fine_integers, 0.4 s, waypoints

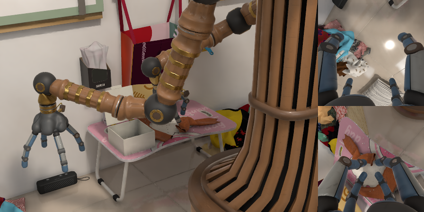R 552 47 353, 9 -46 -88, 32 85 -41, 41, tips 0 -31 179, 31 0 179, 0 30 179, -31 0 178. L 511 612 348, 0 0 -100, 0 -100 0, 195, tips 0 110 179, 110 0 179, 0 -110 179, -110 0 179. Base. Camera -1020 1072 1197, 79 -47 -39, -52 -85 -2
55230,4712,35327,4455,28630,-6732,4136,0,-3057,17886,3111,-28,17893,11,3039,17862,-3065,-16,17849,51123,61183,34849,31408,-2,-33,19540,0,10977,17882,10984,-1,17878,-1,-10983,17879,-10983,3,17879,0,0,0

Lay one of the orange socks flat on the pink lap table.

54670,9543,36336,7865,30174,-742,4143,0,-2978,17887,3102,-28,17825,12,3051,17859,-2992,-30,17843,51119,61194,34805,31423,0,-16,19540,0,10978,17881,10985,-1,17878,0,-10986,17877,-10983,3,17879,14,9,-2
